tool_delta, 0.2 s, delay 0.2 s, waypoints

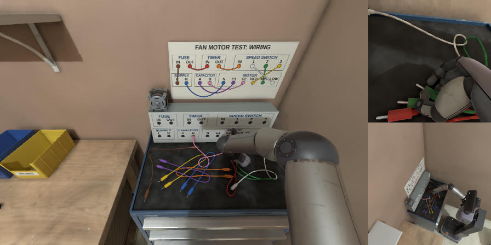R 274 565 433, 14 83 54, 83 20 -52, 5, tips 15 27 90, 15 52 92, 6 36 62, -8 34 55. Base. Head 6 38. Camera 1530, 0 61 79, 100 0 0

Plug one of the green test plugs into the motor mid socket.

R500500501500500500495t500504500i501494500m500501500r500500500 B500500500 E500500
